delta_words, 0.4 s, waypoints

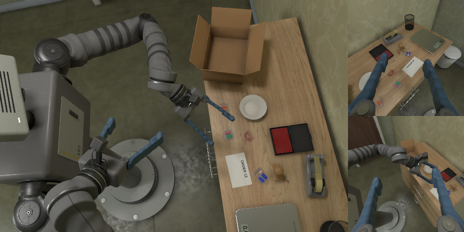R -203 734 210, 33 58 75, 93 -10 -34, 124. L 12 986 278, 67 55 -50, -68 18 -71, 88. Camera 1239, -13 94 32, 99 14 0

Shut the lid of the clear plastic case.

R tipaway 0 L right 96 down 125 near 66 tipnear 10 cw 5 tipleft 1 close 18
